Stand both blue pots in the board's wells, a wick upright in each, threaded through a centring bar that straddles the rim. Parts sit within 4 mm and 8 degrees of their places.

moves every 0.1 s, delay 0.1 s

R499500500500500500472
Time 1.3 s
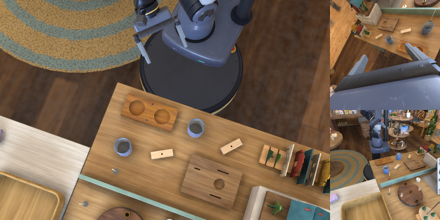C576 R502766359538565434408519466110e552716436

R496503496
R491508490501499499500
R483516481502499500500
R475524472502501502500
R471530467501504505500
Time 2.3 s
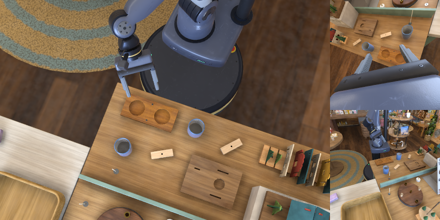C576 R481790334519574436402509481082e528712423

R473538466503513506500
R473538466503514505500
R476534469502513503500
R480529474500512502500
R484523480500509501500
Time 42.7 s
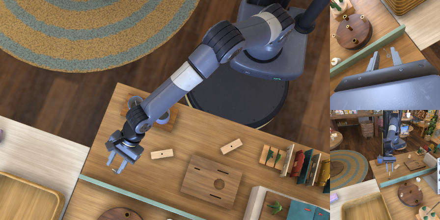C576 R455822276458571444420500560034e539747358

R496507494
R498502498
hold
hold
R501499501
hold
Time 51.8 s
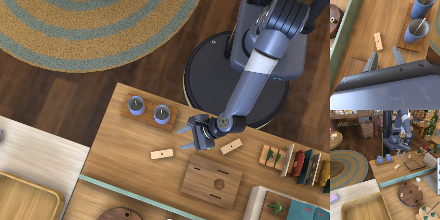C576 R514823299438578490483500599044e577723363

R503509486
R502503494
hold
R500499501
hold
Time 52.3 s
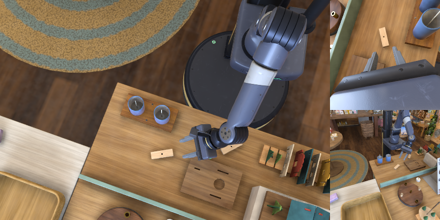C576 R515825295438578490484500599044e576725360

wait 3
R494506500500501500500
R489513499
R483521498500501500500
R481525498
R482524499500501500500
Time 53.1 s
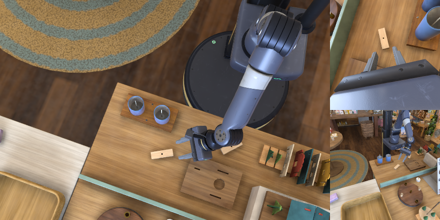C576 R511830294438578490485500599044e573728356

R485519499
R490513500
R494508500
R497503500
hold
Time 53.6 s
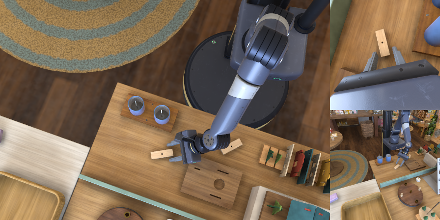C576 R504840293438578491486500599044e567734350

hold
hold
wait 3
R500500501500500500460
R500500501500500500460
R500499500500500500460
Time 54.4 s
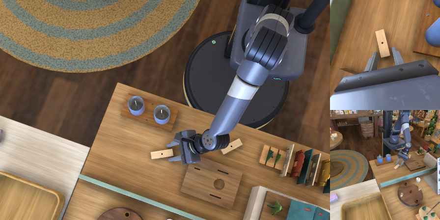C576 R503840293438578491486500599032e567734350

hold
hold
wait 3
R501493502499499500500
R501486502499497500500
R503486504500493500500
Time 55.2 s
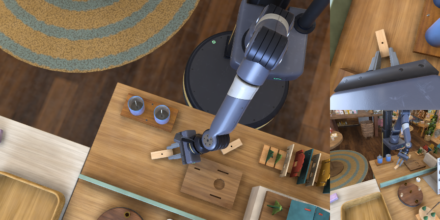C576 R504838293438578490484500599025e568732352

R504491506500489501500
R505494507499485502500
R506496508498483502500
R507496509498482502500
R507496509499481502500
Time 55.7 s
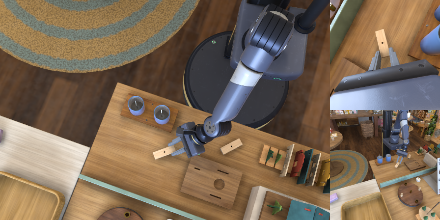C576 R506834297440576474461501592025e569727361

R507496509499482502500
R506495509499482501500
R505493509498481501500
R505492509499482500500
R505491509500483500500
